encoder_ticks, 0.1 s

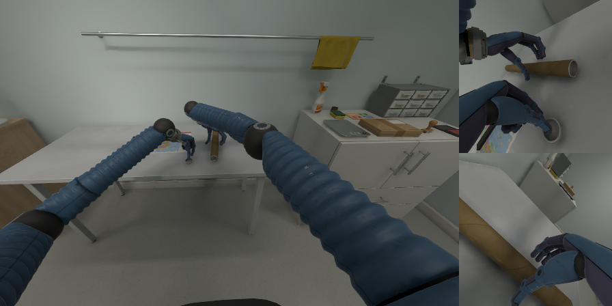R joints 97 -9 -97 30 -114 108 -54, 965 45 44, 0 0 -100, -1 -100 0, 76, tips 15 -4 142, 23 87 142, 6 87 142, -10 88 137. L joints 65 37 -49 98 53 -73 17, 844 173 34, 3 -2 -100, -88 48 -3, 7, tips 17 -25 144, 15 -59 142, 6 -35 81, -8 -32 70. Torso joints 234. Camera 157 -1 539, 81 -5 -58, -6 -100 1
3155,1945,941,2388,752,3280,1434,76,15,-4,142,23,87,142,6,87,142,-10,88,137,2790,2474,1485,3160,2655,1218,2246,7,17,-25,144,15,-59,142,6,-35,81,-8,-32,70,234

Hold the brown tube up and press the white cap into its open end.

3141,1941,936,2381,748,3268,1437,76,15,-4,142,23,88,142,6,87,142,-10,88,137,2779,2474,1481,3158,2647,1231,2245,5,15,-24,144,15,-59,142,6,-35,81,-8,-32,70,234
